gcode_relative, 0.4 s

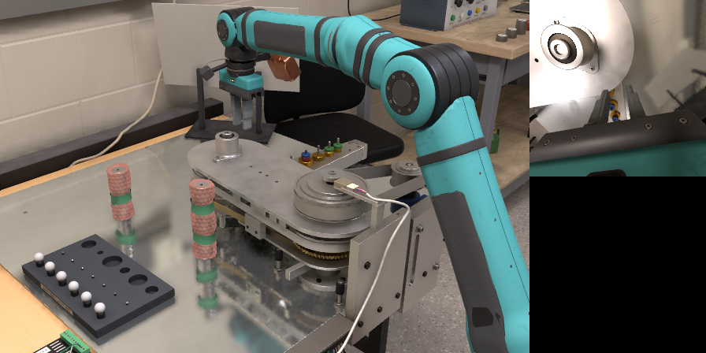R 351 -804 195, -1 0 -100, 43 -90 0, 28. Base. Camera 638 534 730, -22 -87 -45, -97 25 0

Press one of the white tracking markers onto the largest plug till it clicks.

G91 G1 X92.3 Y24.4 Z-0.1
